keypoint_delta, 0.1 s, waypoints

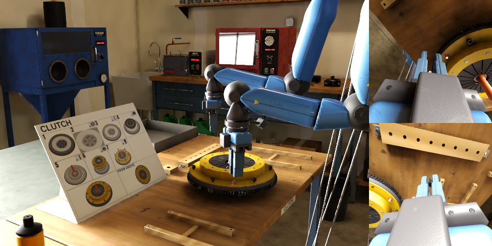R 114 391 1564, 0 100 1, 22 -1 98, 11. L 145 399 1083, 0 100 -1, -29 1 96, 17. Base. Camera 1343, 0 23 97, 100 1 0

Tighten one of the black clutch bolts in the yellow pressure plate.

R488497391508500507488500486 L563502557496500501507500505 B500500500
